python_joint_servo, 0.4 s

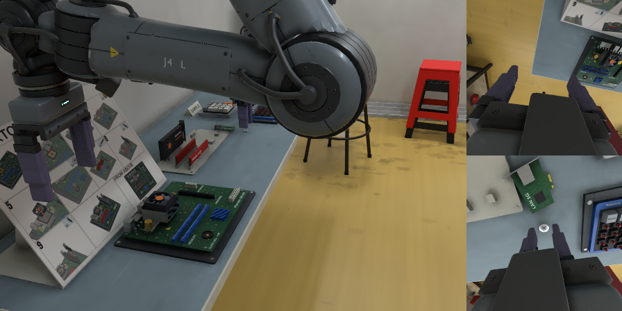R joints -26 33 26 68 -55 -39 32, 171 -585 32, 0 0 -100, -6 -100 0, 31. L joints -38 6 -5 142 7 -103 0, 212 241 265, 0 0 -100, 0 -100 0, 94. Torso joints 714. Base. Camera -187 721 550, 27 -86 -42, -96 -27 -5
right.servo_j([-0.445, 0.575, 0.461, 1.188, -0.965, -0.688, 0.561])
right.gripper.move(0.031)
left.servo_j([-0.669, 0.099, -0.079, 2.471, 0.127, -1.799, -0.001])
left.gripper.move(0.094)
torso.move(0.714)
base.move(0.000, 0.000, 0.000)

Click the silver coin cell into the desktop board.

right.servo_j([-0.396, 0.577, 0.411, 1.094, -0.906, -0.666, 0.504])
